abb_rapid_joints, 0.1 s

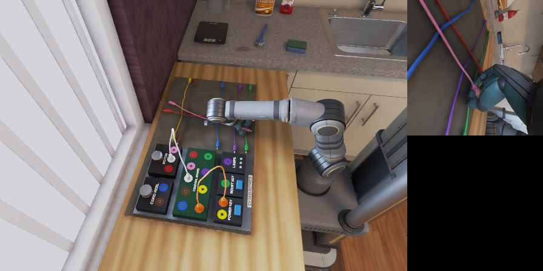R joints -26 16 -30 89 -22 111 94, 357 -68 911, -44 17 -88, -36 -93 0, 6, tips 14 27 90, 14 54 92, 5 37 63. Torso joints 357. Base. Camera 436 521 1623, 9 -61 -79, -99 -14 -1
MoveAbsJ [-25.6,16.3,-30.4,89.3,-22.4,110.5,94.0], vmax, fine, tool0;
g_MoveTo 6.2;
Set_thumb [14.3,26.6,90.5];
Set_index [14.5,54.2,92.0];
Set_middle [4.8,36.6,62.7];
Set_torso [356.5];
Set_base [0.0,0.0,0.0];

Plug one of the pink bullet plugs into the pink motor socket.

MoveAbsJ [-25.7,16.3,-30.3,89.3,-22.3,110.5,94.1], vmax, fine, tool0;
g_MoveTo 5.4;
Set_thumb [14.3,27.2,90.4];
Set_index [14.5,55.0,91.4];
Set_middle [4.8,36.4,63.2];
Set_base [0.1,0.1,0.0];
